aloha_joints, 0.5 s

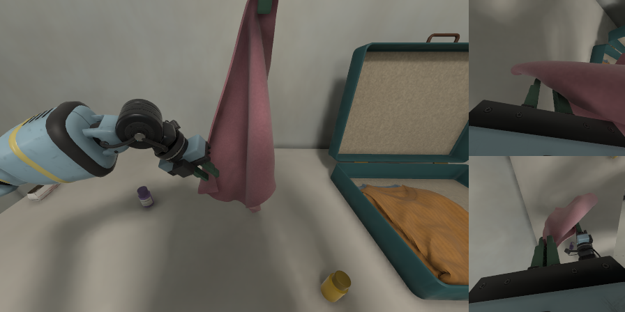R joints 160 0 -73 43 -90 114 -44, 537 -46 583, 43 0 -90, -90 1 -43, 3. L joints 120 39 -79 109 -90 68 -109, 529 67 239, 29 -48 -83, -8 -87 48, 25. Torso joints 399. Base. Head 0 34. Camera 205 0 522, 83 0 -57, 0 -100 0
[2.096, 0.687, -1.387, 1.901, -1.579, 1.179, -1.906, 0.23, 2.797, 0.002, -1.283, 0.742, -1.564, 1.988, -0.776, 0.03, 0.399, 0.000, 0.000, 0.000, 0.000, 0.600]

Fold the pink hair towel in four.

[2.098, 0.687, -1.387, 1.899, -1.578, 1.180, -1.909, 0.40, 2.797, 0.001, -1.282, 0.742, -1.564, 1.987, -0.777, 0.00, 0.400, 0.000, 0.000, 0.000, 0.000, 0.601]
